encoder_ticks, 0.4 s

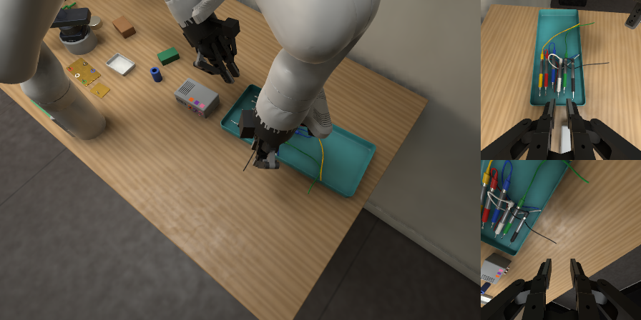R joints 3 47 52 77 -30 80 -134, 511 -549 170, -17 1 -98, -6 -100 0, 30. L joints 75 53 26 64 -13 35 -15, 471 -324 156, 42 -35 -84, -64 -77 0, 17. Camera 456 -775 654, 3 40 -92, 99 -12 -2
2078,2583,2641,2930,1710,2958,523,30,2896,2650,2345,2781,1896,2442,1874,17

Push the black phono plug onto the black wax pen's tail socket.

done
